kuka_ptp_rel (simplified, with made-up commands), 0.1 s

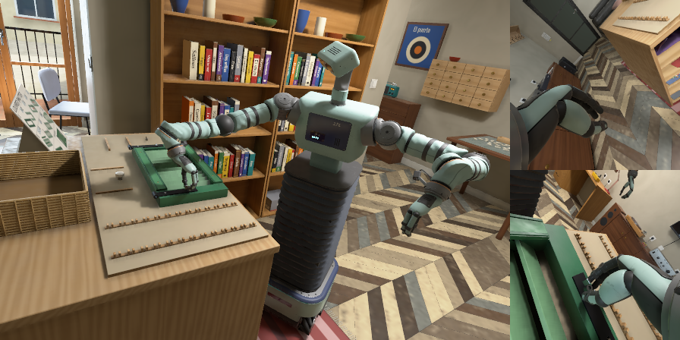R joints 67 45 -21 41 126 -115 -46, 608 -316 69, 0 0 -100, 8 100 0, 15, tips 13 25 105, 20 53 106, 5 52 106. L joints 37 86 -17 103 106 -73 25, 519 401 161, 0 0 -100, -94 34 0, 12, tips 12 -27 104, 20 -51 105, 6 -52 105. Torso joints 192. Base. Camera 1378 320 600, -82 -40 -40, -49 86 13

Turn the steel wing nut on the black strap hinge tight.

R: GRIP(23.2)
L: GRIP(11.6)
